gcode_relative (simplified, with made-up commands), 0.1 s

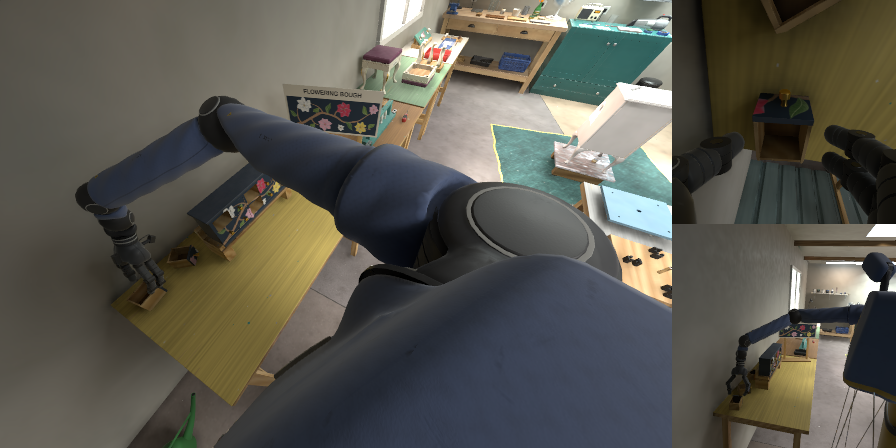R 827 217 91, -17 36 -92, -90 -44 0, 82, tips 0 -53 177, 15 51 178, -15 52 178. Base. Camera 112 -55 864, 43 -42 -80, -70 -71 0

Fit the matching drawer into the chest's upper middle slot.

G91 G1 X-0.3 Y1.5 Z-13.9 A0.0 B0.0 C0.0 S82.5
